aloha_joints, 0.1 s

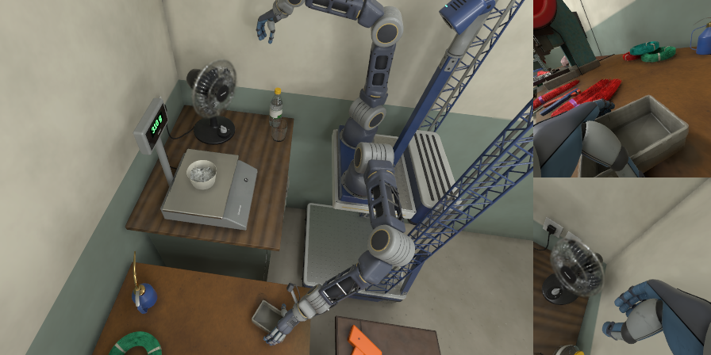R joints -37 2 -41 82 -15 64 29, 661 -190 1394, 0 0 -100, 87 -50 -1, 27, tips 13 19 105, 18 59 105, 4 59 106, -10 59 102. L joints 95 82 31 88 -38 -17 21, 488 653 751, 49 -19 -85, -37 -93 0, 81, tips 7 25 94, 18 -108 91, 3 -110 93, -11 -109 89. Torso joints 611. Camera 541 921 1946, 4 -62 -78, -99 -13 5
[1.654, 1.435, 0.545, 1.537, -0.664, -0.290, 0.369, 1.00, 0.007, 0.025, 0.094, 0.018, -0.108, 0.091, 0.003, -0.110, 0.093, -0.011, -0.109, 0.089, -0.649, 0.042, -0.722, 1.426, -0.268, 1.111, 0.510, 0.34, 0.013, 0.019, 0.105, 0.018, 0.059, 0.105, 0.004, 0.059, 0.106, -0.010, 0.059, 0.102, 0.611]

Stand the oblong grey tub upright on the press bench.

[1.656, 1.435, 0.547, 1.537, -0.665, -0.288, 0.370, 1.00, 0.012, 0.031, 0.089, 0.018, -0.111, 0.089, 0.003, -0.111, 0.091, -0.011, -0.111, 0.087, -0.649, 0.043, -0.722, 1.426, -0.268, 1.111, 0.510, 0.34, 0.013, 0.019, 0.105, 0.018, 0.060, 0.105, 0.004, 0.060, 0.105, -0.010, 0.059, 0.102, 0.611]
